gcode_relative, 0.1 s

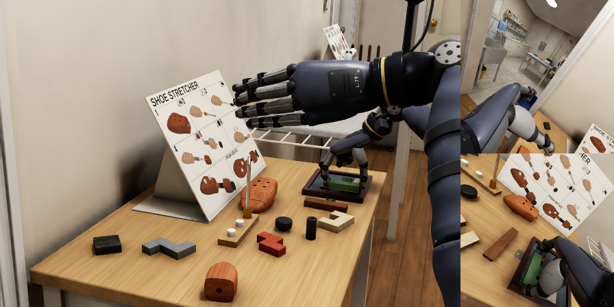R 252 -560 41, -1 0 -100, 92 -40 -1, 68, tips 16 3 125, 24 86 125, 6 86 125, -10 43 56, -22 42 51. L 497 -3 371, 42 -83 -36, -90 -43 -7, 96, tips 15 12 123, 21 -106 124, 4 -106 125, -13 -107 122, -28 -104 102. Base. Camera 600 750 518, -5 -95 -30, -100 5 2

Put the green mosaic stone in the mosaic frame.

T1 G91 G1 X0.2 Y-0.5 Z-1.3 A0.0 B0.0 C0.0 S53.1
